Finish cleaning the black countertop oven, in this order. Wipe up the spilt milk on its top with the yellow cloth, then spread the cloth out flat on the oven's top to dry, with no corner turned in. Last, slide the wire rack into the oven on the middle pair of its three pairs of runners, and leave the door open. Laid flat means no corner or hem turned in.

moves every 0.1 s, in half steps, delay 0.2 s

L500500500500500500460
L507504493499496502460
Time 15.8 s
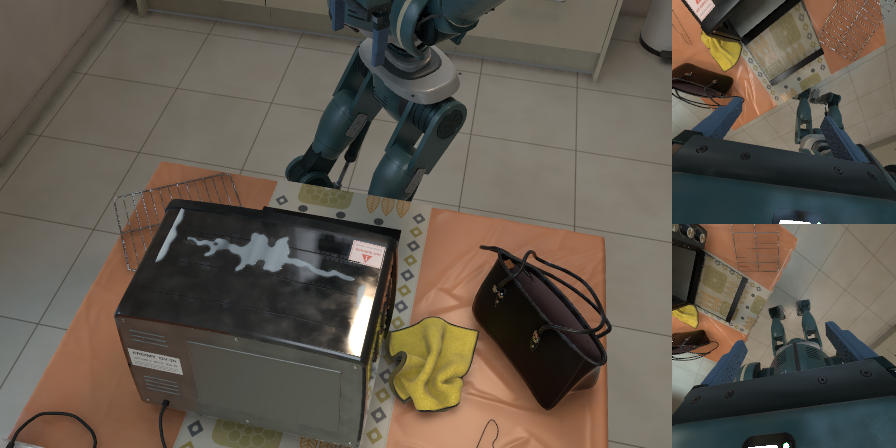C548 R459671605500600500446500584110e464652671 L510691530500600500445500584110e577664551

L517512480496488502460
L530522465495478504468
L541530453492472504500
L547532448489468505500
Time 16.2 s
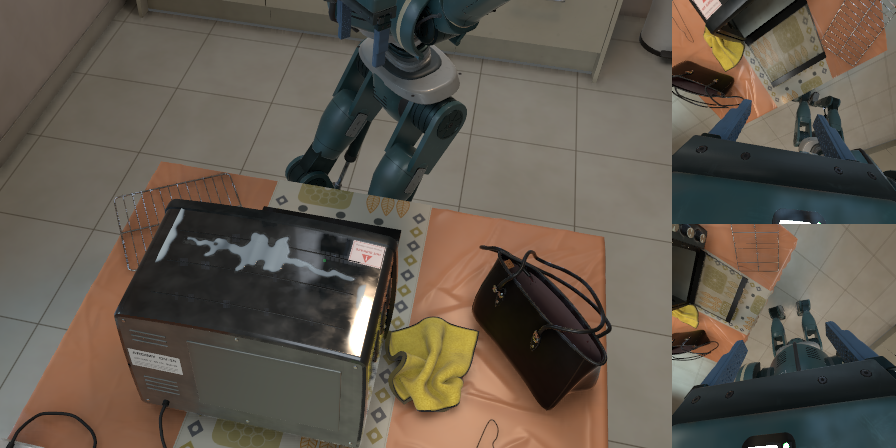C548 R459671605500600500446500584110e464652671 L513693527499600498440501580082e579665550

L548532446488466506500e545524505
L548534446490466507500e544518511
L550532447491466506500
L551532445489466505500
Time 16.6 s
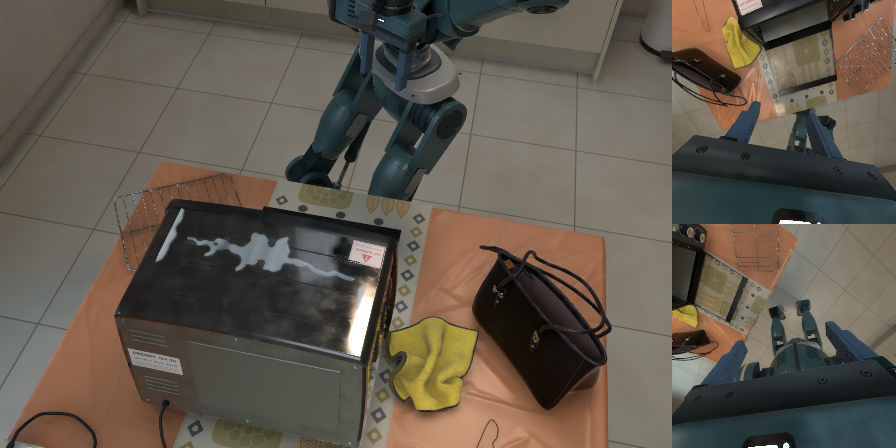C548 R459671605500600500446500584110e464652671 L523700516496599490423503564064e588671549

L549534444489466505500
L548534446489466505500
L548532446489468505500
L547534448489468505500
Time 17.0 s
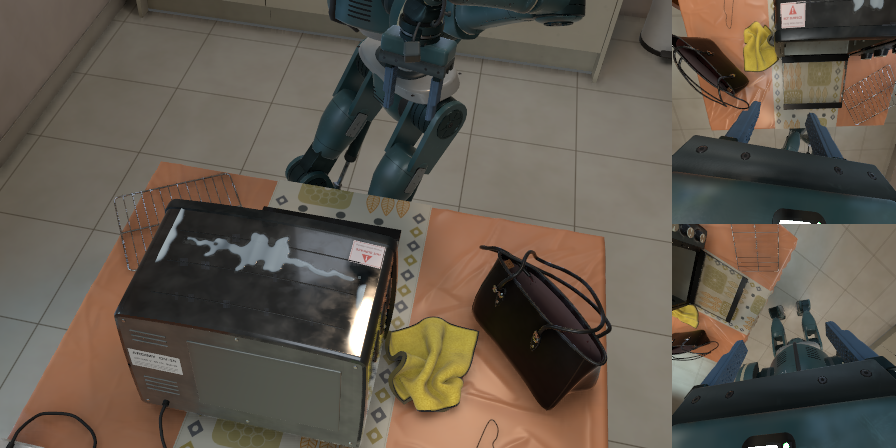C548 R459671605500600500446500584110e464651671 L533707504495598482409503542064e597678549

L547538448489466505500
L540546450489468505500
L536552452491470506500e520520507
L529564456492480504500
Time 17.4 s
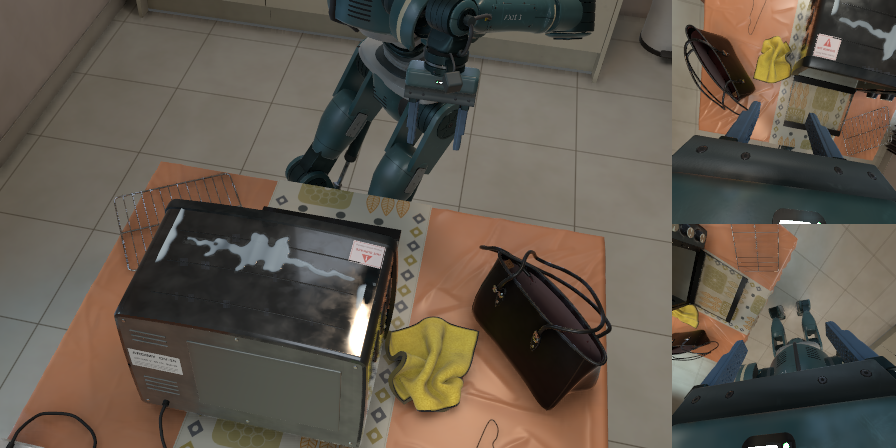C548 R459671605500600500446500584110e464651671 L544715492497596473402502518064e603685549

L522572459494490501500
L514584463497498500500
L508592464497500500500
L506596467496500499500
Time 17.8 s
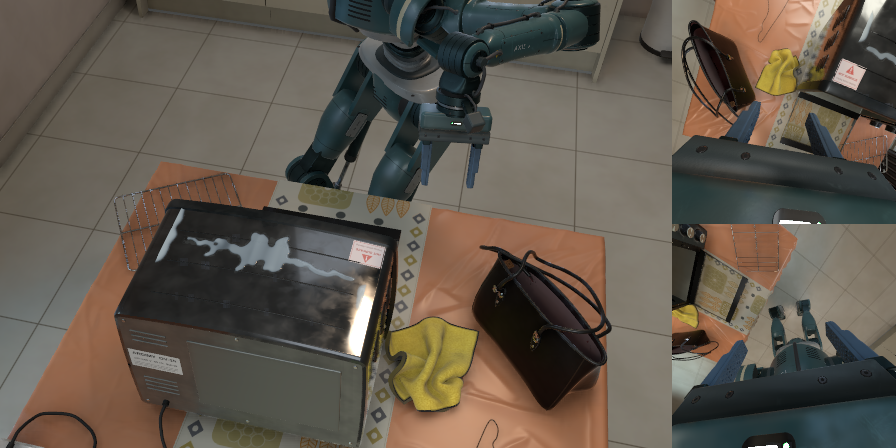C548 R459671605500600500446500584110e464652671 L550732482498595468400500506064e606692549

L503598468
L503600468497500500500
L504600466497500500500
L504600466497500500500
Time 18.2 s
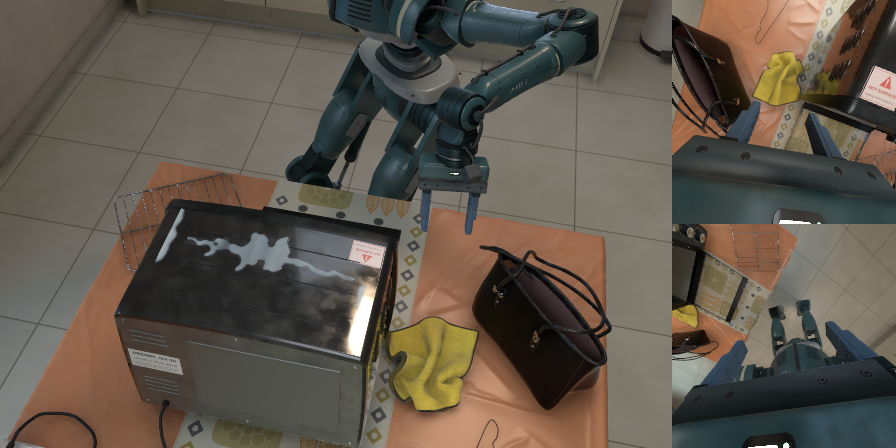C548 R459671605500600500446500584110e464652671 L550750476498594466400500506064e606696547

L503600468496500499500
L503600468
L503598468497500500500
L502588472497500500500
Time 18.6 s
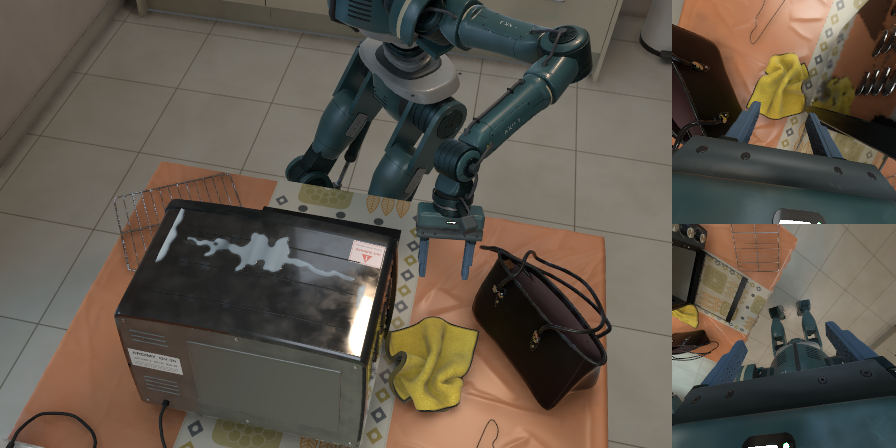C548 R459671605500600500446500584110e464652671 L551772469498593464400500506064e604701542

L503570478497500500500
L502542487
L502516494
hold
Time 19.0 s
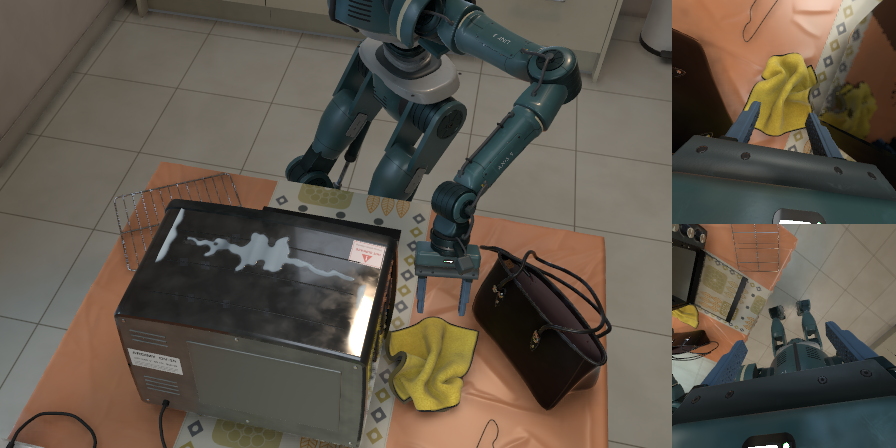C548 R459671605500600500446500584110e464652671 L552790463497593463400500506064e599710536

hold
hold
hold
L501518496
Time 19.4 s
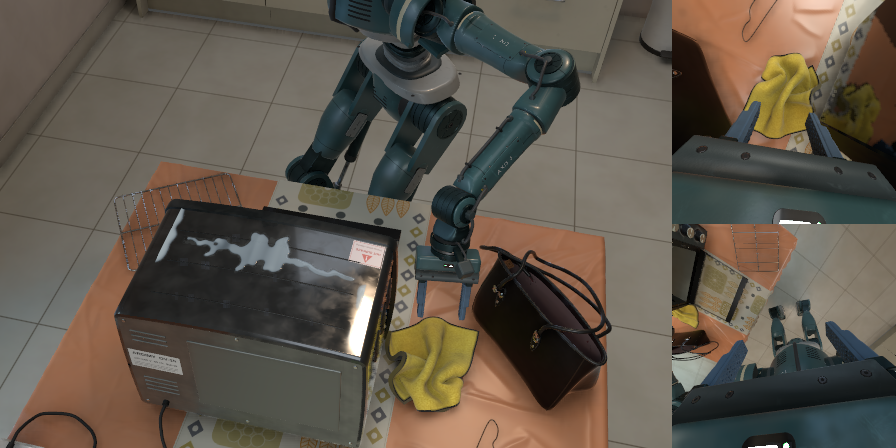C548 R459671605500600500446500584110e464652671 L552791463497593463400500506064e599710536

L500538490
L502560484
L502570480498500499500
L501574481
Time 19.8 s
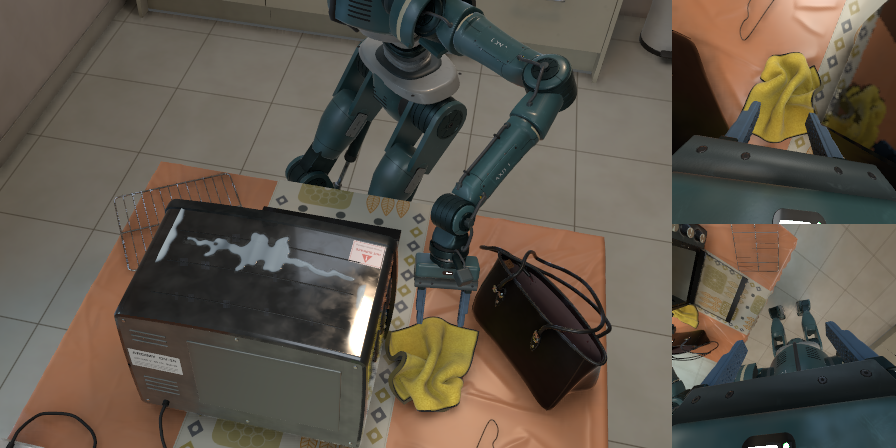C548 R459671605500600500446500584110e464652671 L552796462497593463400500506064e598712535

L500570483
L500562486
L499552487
L499540492
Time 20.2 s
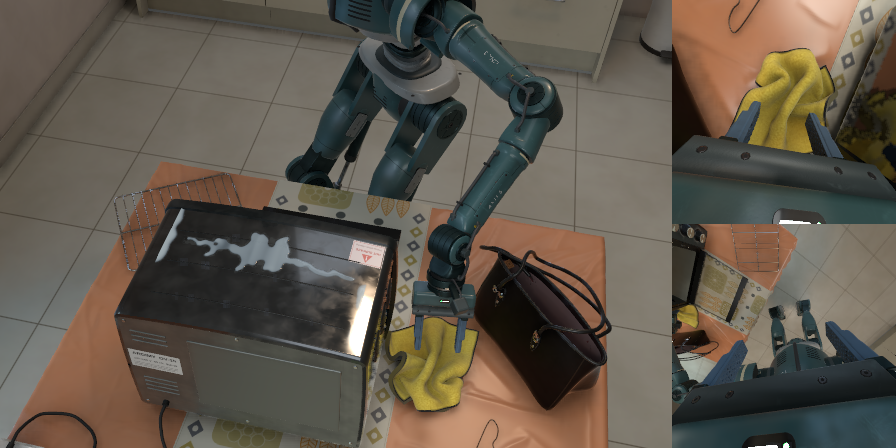C548 R459671605500600500446500584110e464652671 L553813457498593463400500506064e592724531

L499528494
L500514497
L500504497
hold
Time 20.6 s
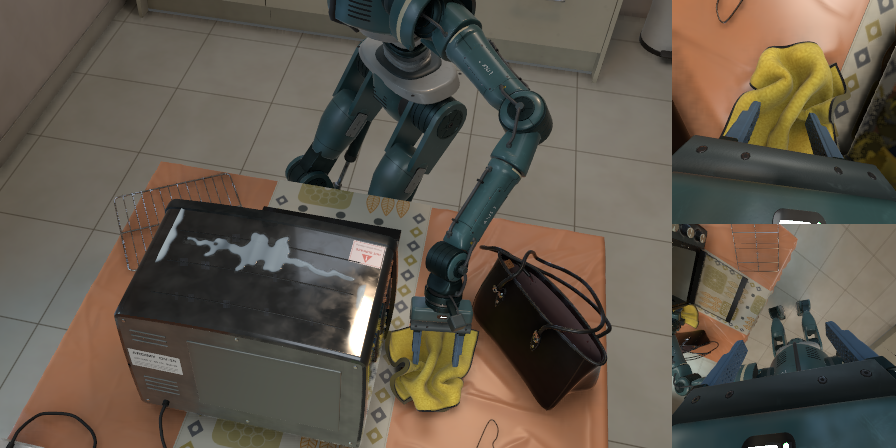C548 R459671605500600500446500584110e464652671 L552819456498593462400500506064e589729530

hold
hold
L500504500
L500508500
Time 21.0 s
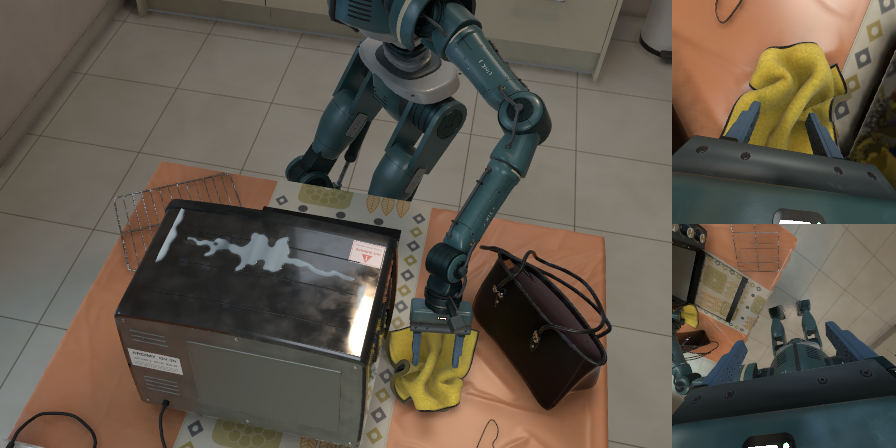C548 R459671605500600500446500584110e464652671 L552819456498593462400500506064e589729530

L500512500
L500512500
L500512500
L500512500
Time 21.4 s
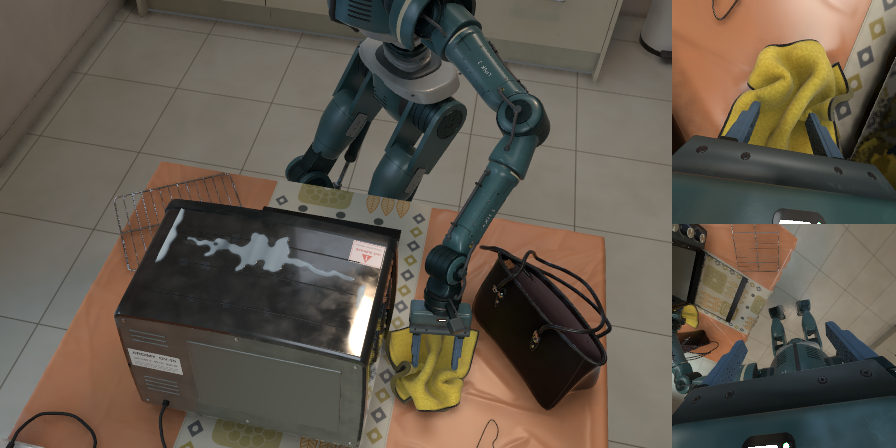C548 R459671605500600500446500584110e464652671 L552821456498593462400500506064e589730530

L500512500
L500500500
hold
hold
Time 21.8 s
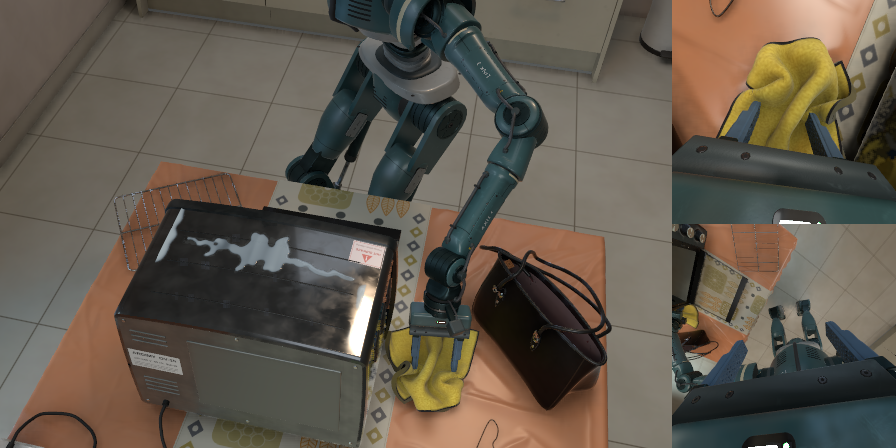C548 R459671605500600500446500584110e464652671 L552822456498592462400500506064e588731530

hold
hold
hold
L500502500500500500490
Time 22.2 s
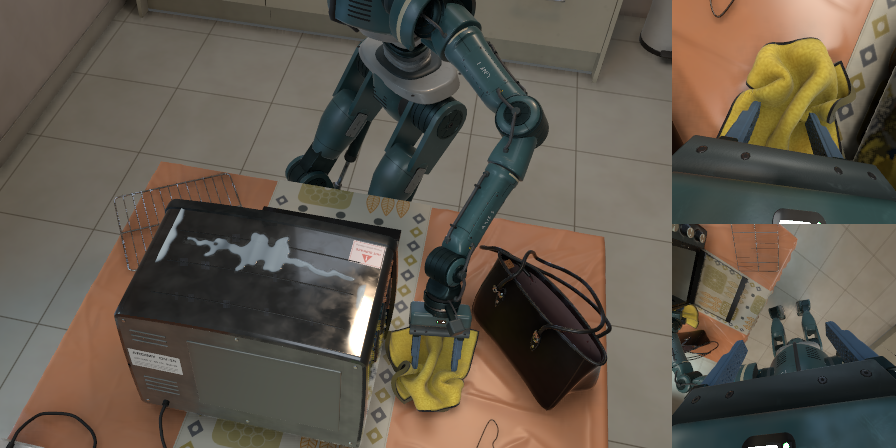C548 R459671605500600500446500584110e464652671 L552822456498593462400500506064e588731530

L500502500500500500490
L502502501500500500490
L502502501500500500490
L500502500500500500490
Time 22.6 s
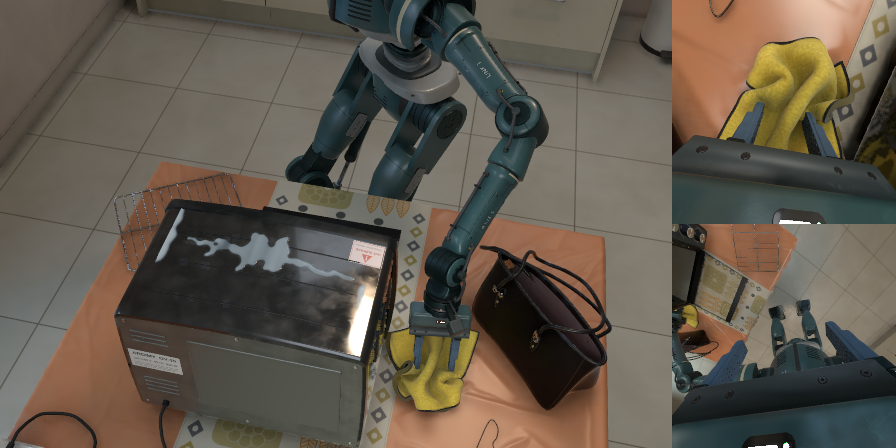C548 R459671605500600500446500584110e464652671 L552822456498593462400500506052e588731530

L500502500500500500490
L500502500500500500490
L500502500500500500490
L501502498500500500490
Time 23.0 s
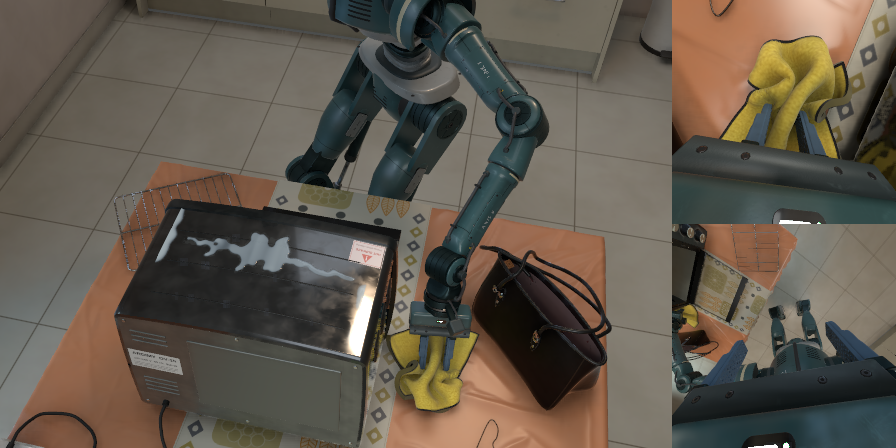C548 R459671605500600500446500584110e464652671 L552822456497592462400500506032e588731530

L501502498500500500490
L500502500501500498490
L500502500501500498492
L498502499500500500493
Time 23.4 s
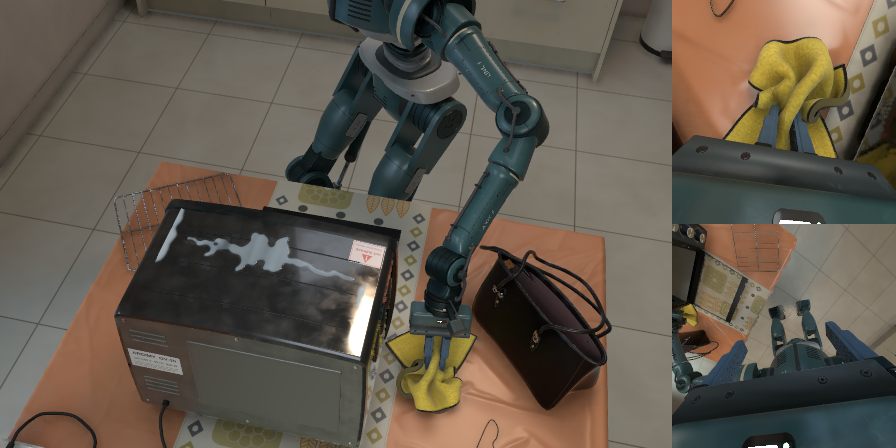C548 R459671605500600500446500584110e464652671 L552822456498593462400500506015e588731530

L500502500500500500494
L500502500500500500495
L501502498500500500495
hold
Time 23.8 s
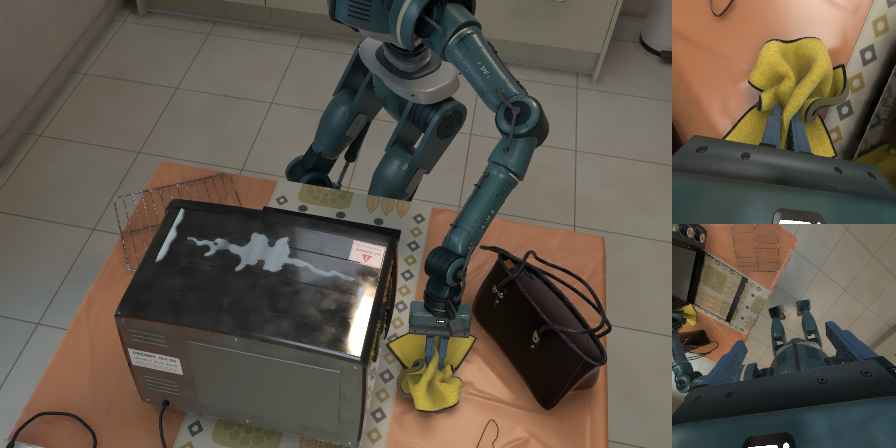C548 R459671605500600500446500584110e464652671 L552822456498593462400500506010e588731530

hold
hold
hold
L503480490
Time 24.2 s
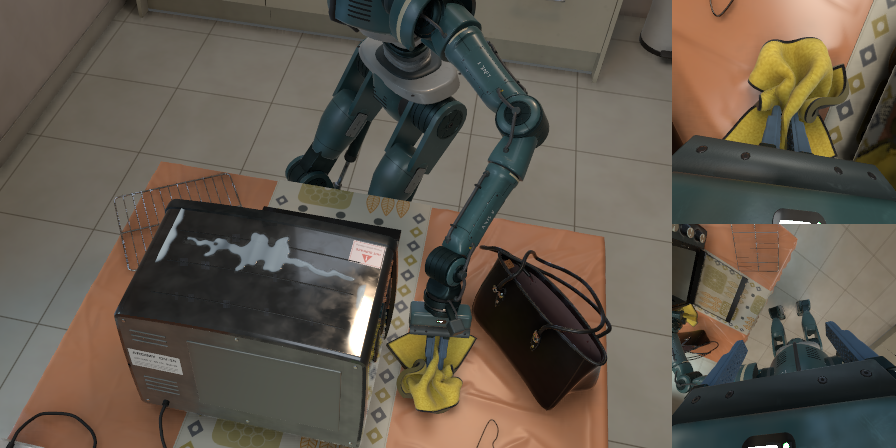C548 R459671605500600500446500584110e464652671 L552822456497593462400500506010e588731530

L505452479498500499500
L506424470496500499500
L507406466494500501500
L507398463494500501500
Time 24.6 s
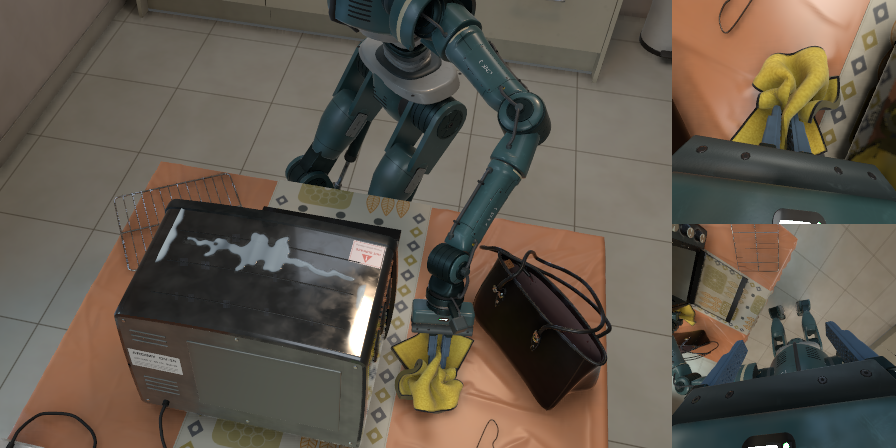C548 R459671605500600500446500584110e464652671 L553816453498592461400500506010e589729530

L507398466496500499500
L504396473496500499500
L501394478
L500394483497500500500
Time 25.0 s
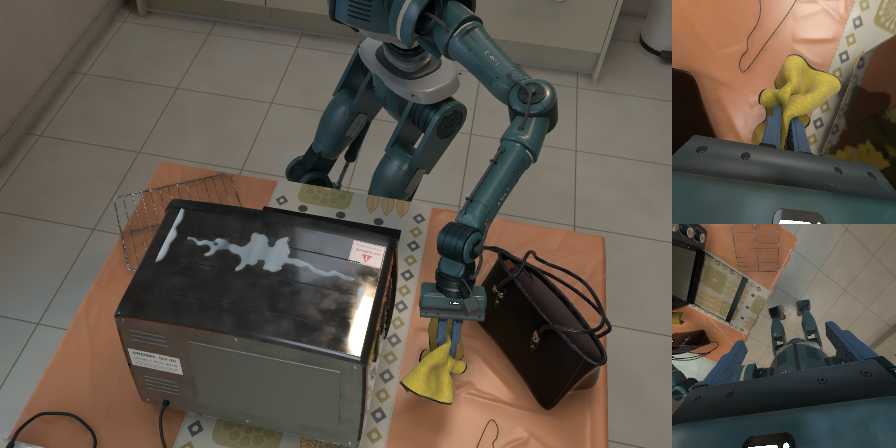C548 R459671605500600500446500584110e464652671 L554791445498590458400500506010e592721531

L499394484496500499500
L498392486
L496392488497500500500
L496394488497500500500
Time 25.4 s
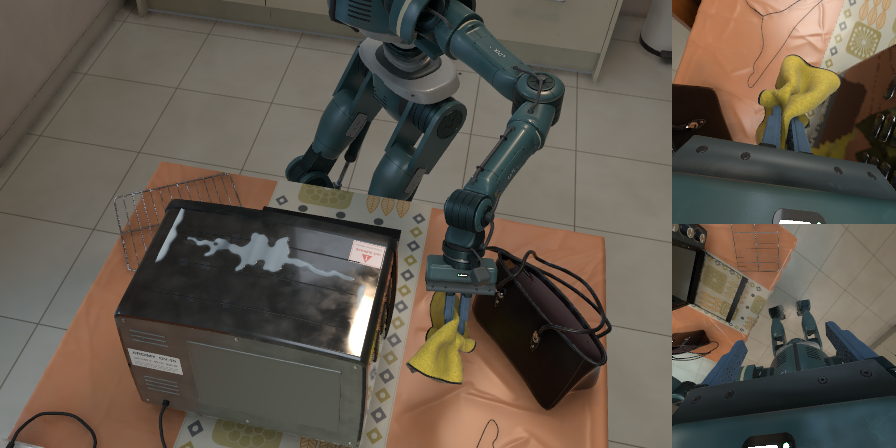C548 R459671605500600500446500584110e464652671 L554771442498590456400500506010e593719532

L496394488496500499500
L498394486496500499500
L498394486496500499500
L496394488
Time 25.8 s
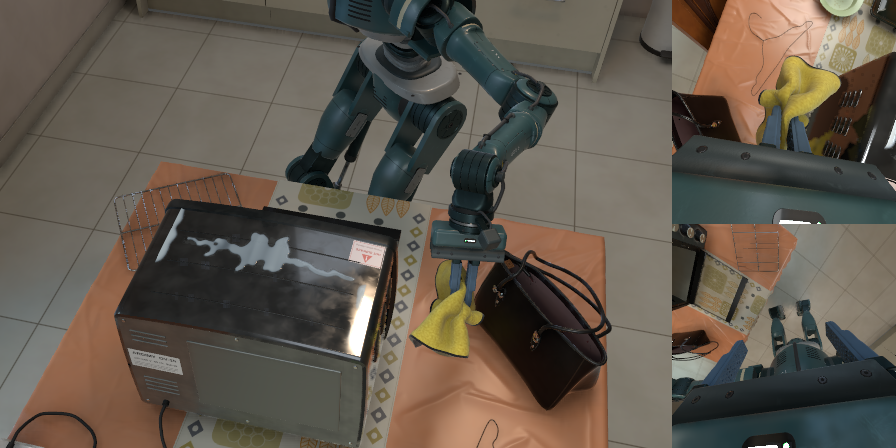C548 R459671605500600500446500584110e464652671 L553747439497589454400500506010e589721529

L495394487496500499500
L489398487
L481408492496500499500
L461426497
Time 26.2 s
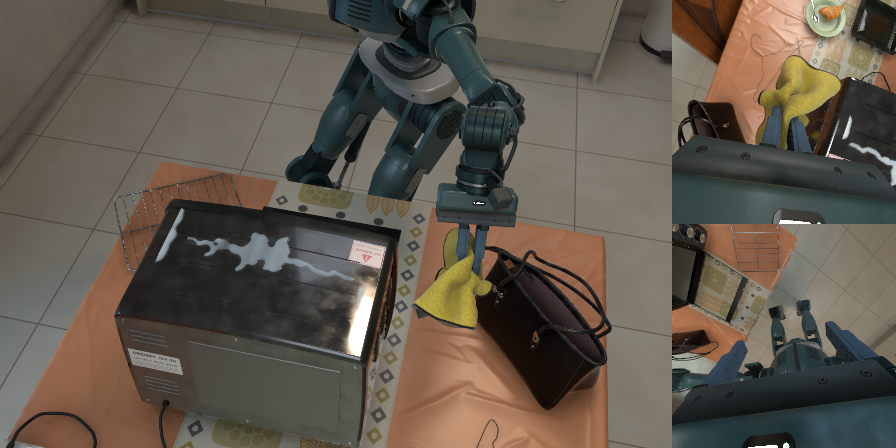C548 R459671605500600500446500584110e464652671 L552725437496588452400499506010e573720523

L443448501497498498500
L419470506
L403488512498500499500e456490500
L395496516
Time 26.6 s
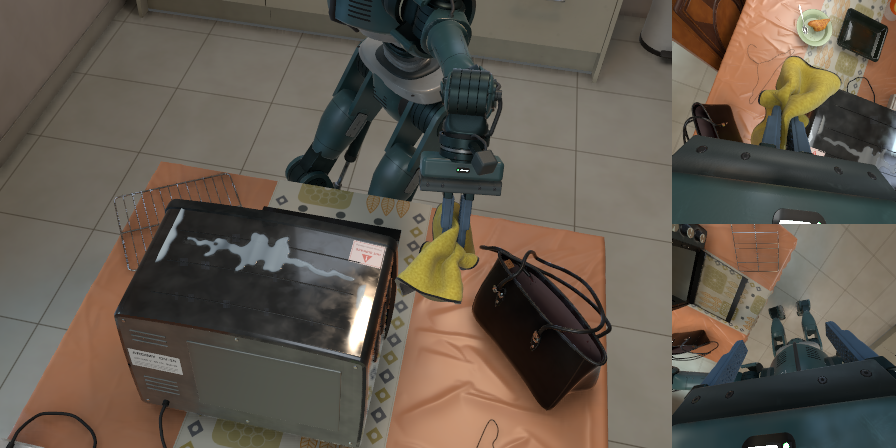C548 R459671605500600500446500584110e464652671 L540710437497587450400500506010e556708522

L394498515
L392498517
L395498516
L415496513
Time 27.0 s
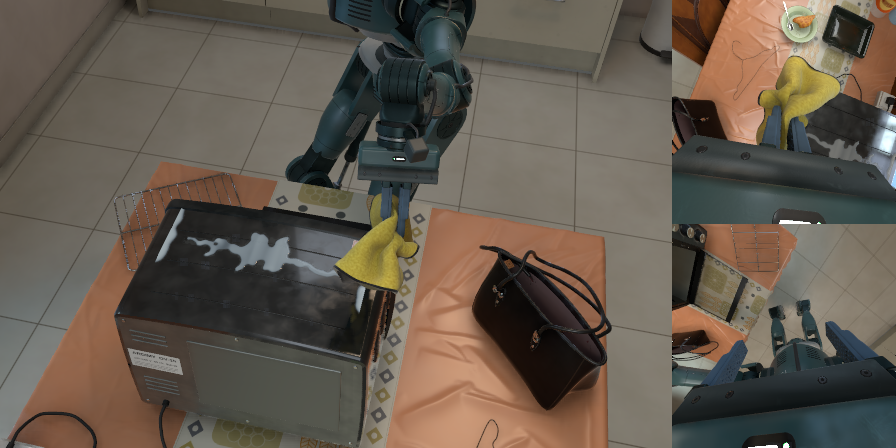C548 R459671605500600500446500584110e464651671 L520710440497587450400501506010e548707522

L437496509
L467498506
L487500501
hold
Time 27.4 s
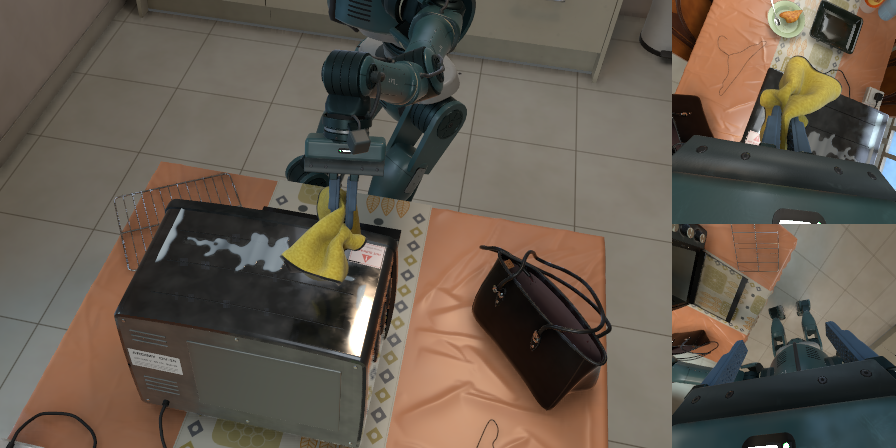C548 R459671605500600500446500584110e464651671 L503709443497587450400501506010e535702526

hold
hold
hold
hold
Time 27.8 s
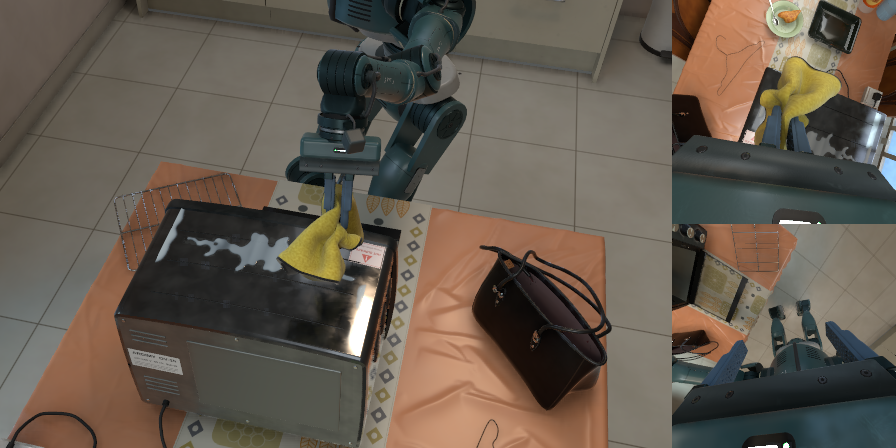C548 R459671605500600500446500584110e464651671 L503709442497587450400500506010e535702526

hold
hold
hold
hold
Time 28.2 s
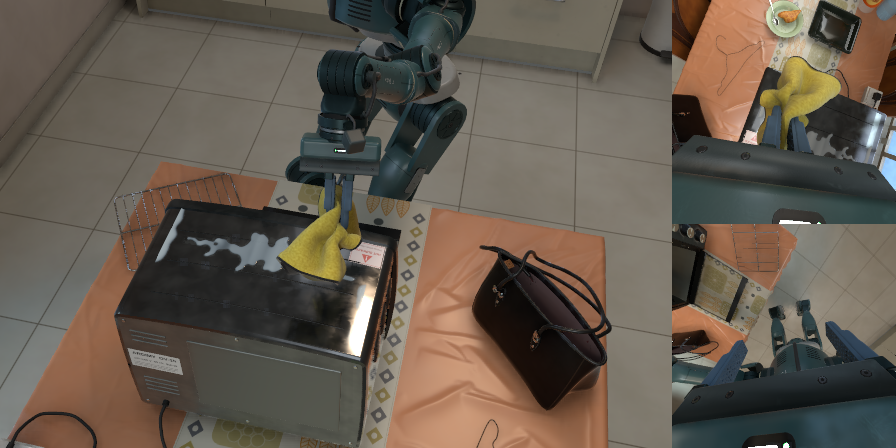C548 R459671605500600500446500584110e464651671 L503709442497587450400500506010e535702526

hold
hold
hold
hold
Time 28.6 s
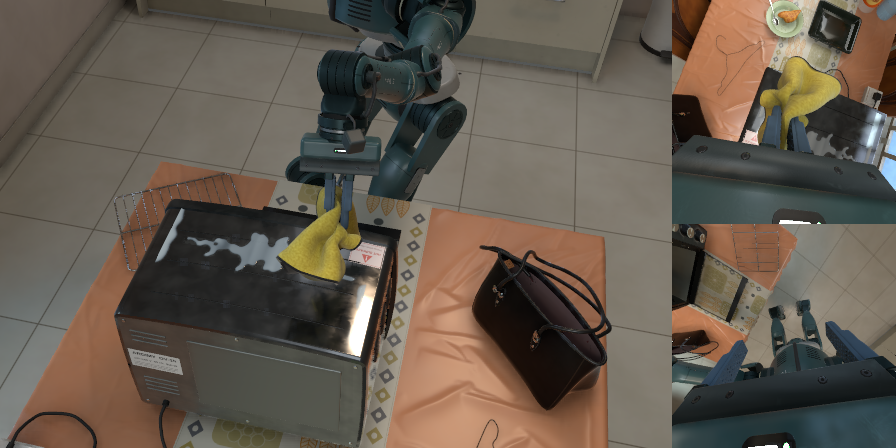C548 R459671605500600500446500584110e464651671 L503709442497587450400500506010e535702526

hold
hold
hold
L513510499
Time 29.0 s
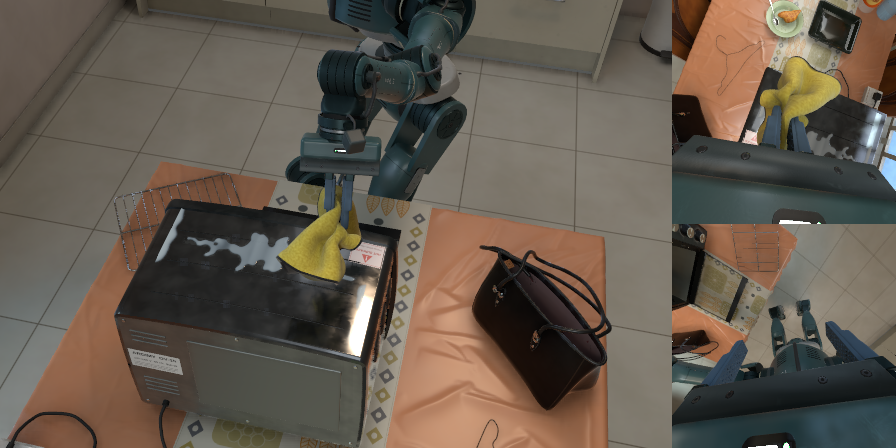C548 R459671605500600500446500584110e464651671 L503709442497587450400500506010e535702526

L526522499
L540534496503500500500
L545542495504500501500
L541544490504500501500
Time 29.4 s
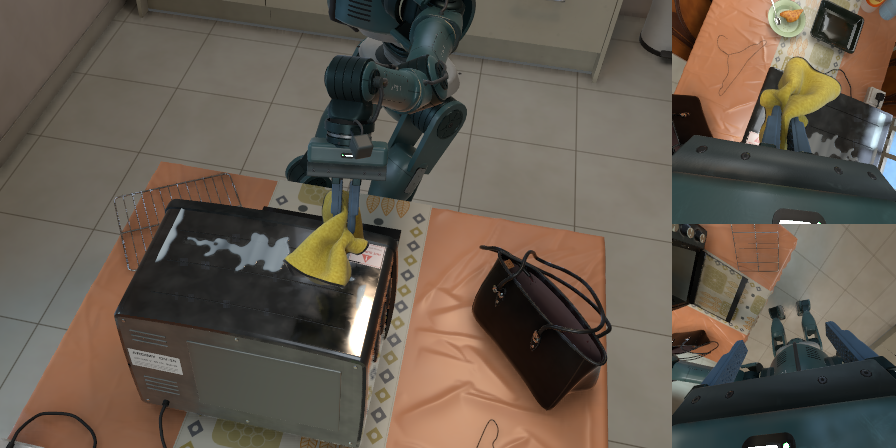C548 R459671605500600500446500584110e464651671 L508714442497587451400500506010e540708523

L535546488504500501500
L528546485506500499500
L522548486
L514548488503500500500
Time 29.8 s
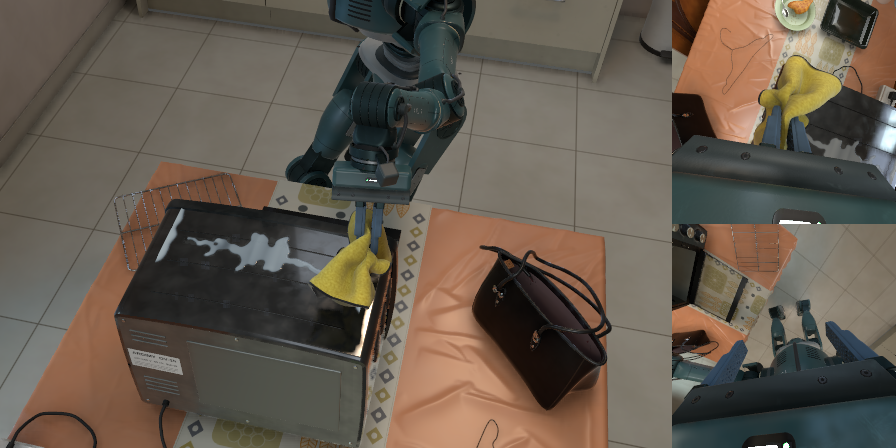C548 R459671605500600500446500584110e464651671 L515722440497588453400500506010e546714522

L504546491503500500500
L493544495
L487544498503500500500
L481540499
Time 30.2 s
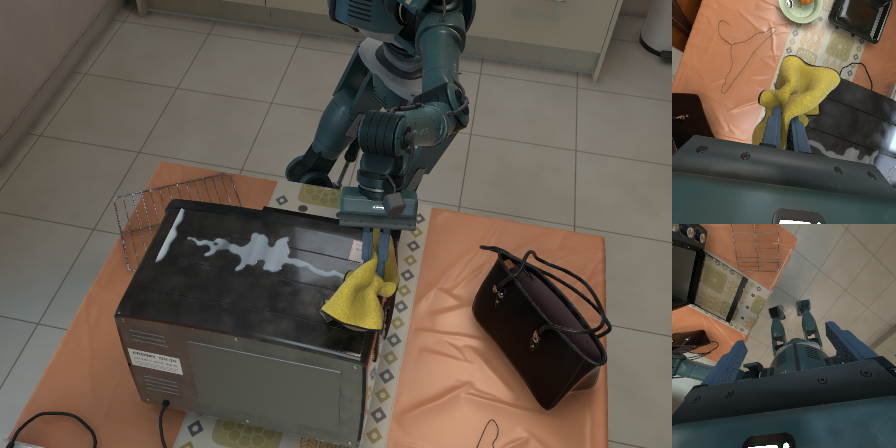C548 R459671605500600500446500584110e464651671 L517733438497590455400500506010e548719521

L477536501503500500500
L479528502503500500500
L482520502
L490510500
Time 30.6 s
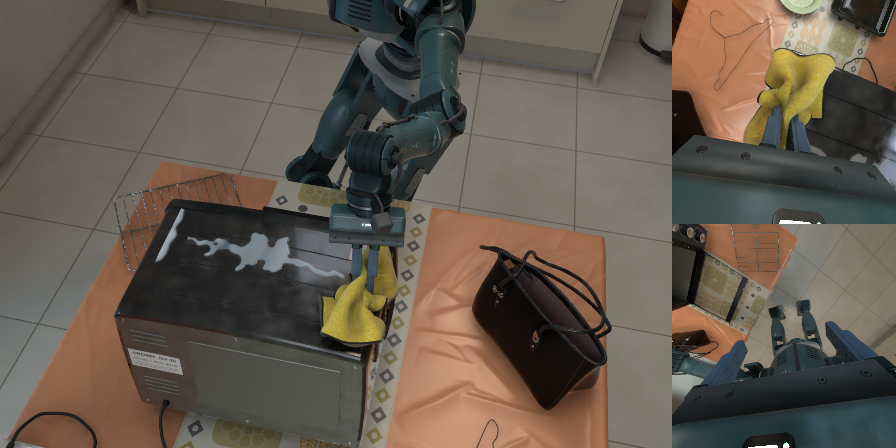C548 R459671605500600500446500584110e464651671 L513741438498590457400500506010e546723521

L497504500
hold
hold
hold
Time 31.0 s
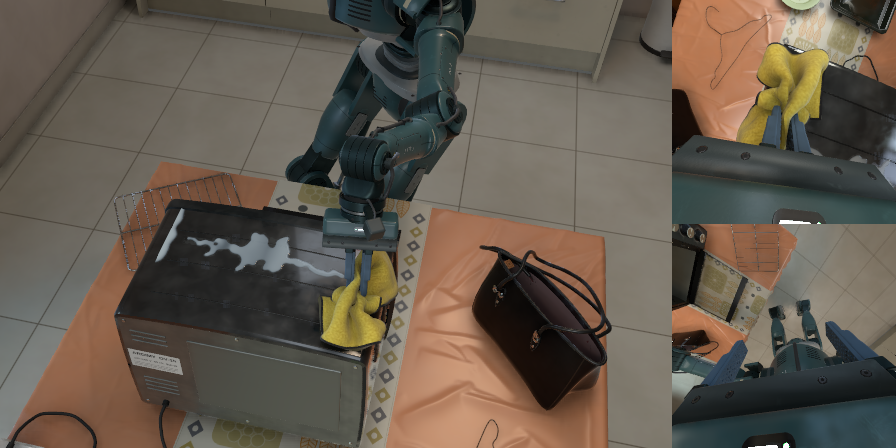C548 R459671605500600500446500584110e464651671 L512742438498590457400500506010e546723521

hold
L500502500
L500504500
L500504500
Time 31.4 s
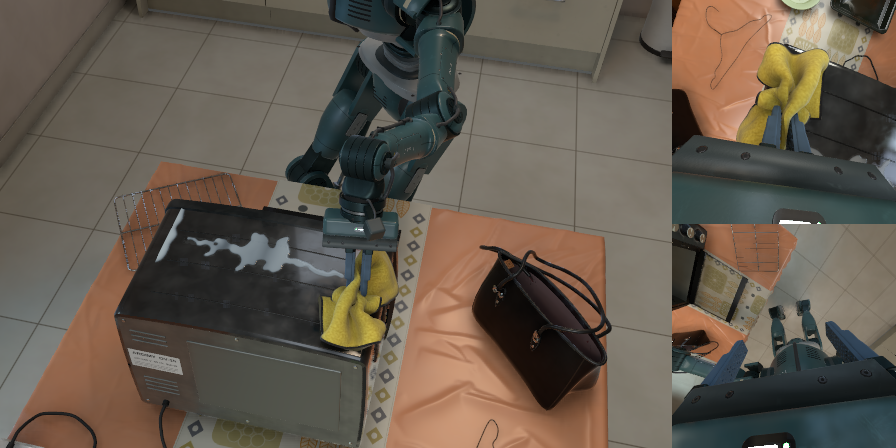C548 R459671605500600500446500584110e464651671 L512742438498590457400500506010e546723521

L500504500
hold
L500504500
L500504507502506501500
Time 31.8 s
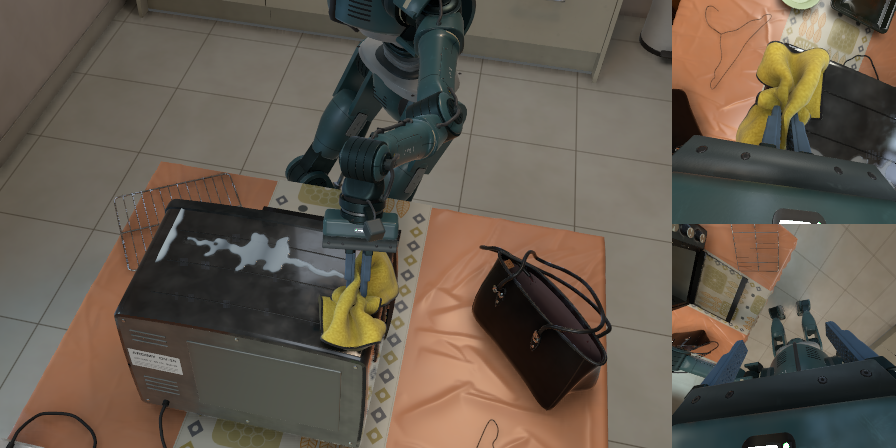C548 R459671605500600500446500584110e464651671 L512743438498590457400500506010e546724521

L501504516502512501500
L503504524501518498500
L501504530501524498500
L488504534502524501500
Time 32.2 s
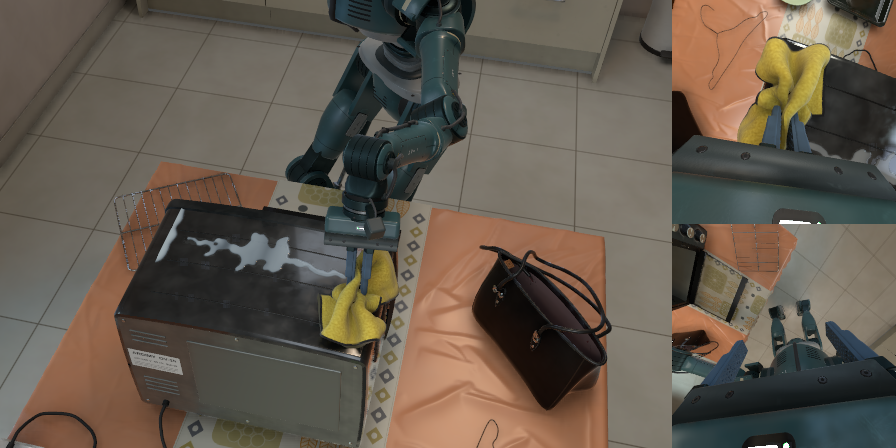C548 R459671605500600500446500584110e464651671 L512744441494591458401500513010e550727521

L474502533502522501500
L456504530503518500500
L443504528502514501500
L435506525500512500500
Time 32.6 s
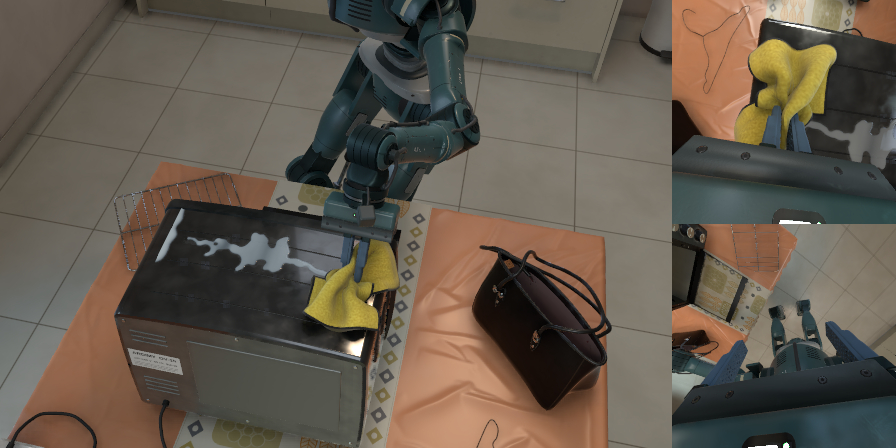C548 R459671605500600500446500584110e464651671 L507744448488591460404500528010e554730522

L433506526500512500500
L431506525503510500500
L432508523503508500500
L432508523500508500500
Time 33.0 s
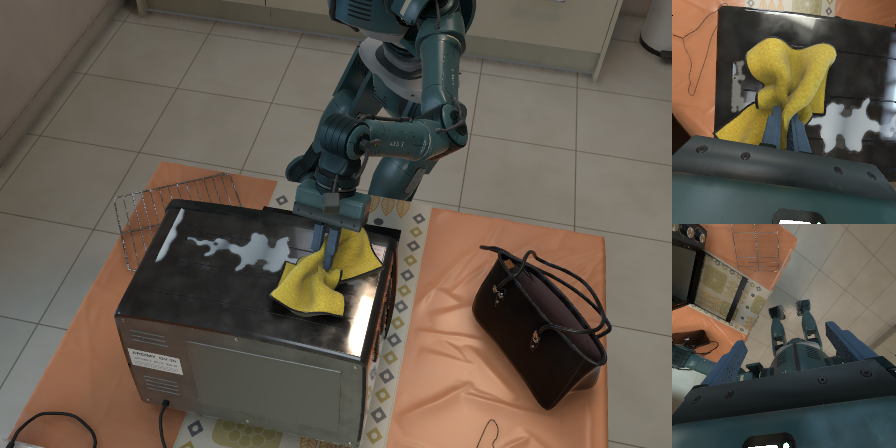C548 R459671605500600500446500584110e464651671 L496743453485590460406500535010e549731522

L432508523500506500500
L431508522502506501500
L431508522502506501500
L431508517499506502500
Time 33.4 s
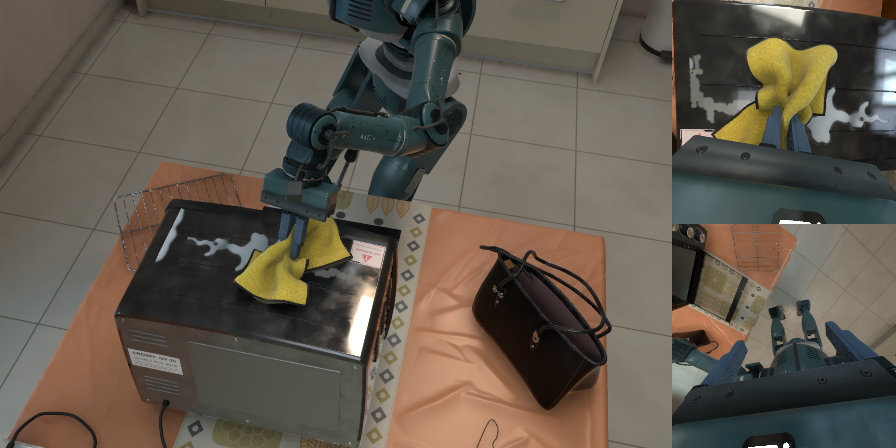C548 R459671605500600500446500584110e464651671 L482743458483590461408500539010e540731523

L430506516493506503500
L427506512489506505500
L427504509488506506500
L430504509488504506500
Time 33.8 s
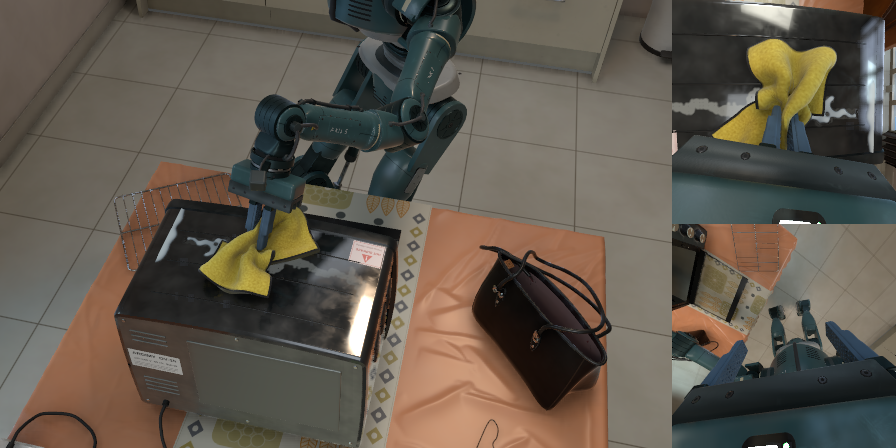C548 R459671605500600500446500584110e464651671 L467743462480588457410500543010e530730525

L431502510487504508500
L436502511488504506500
L441502510491506506500
L446500511492506504500
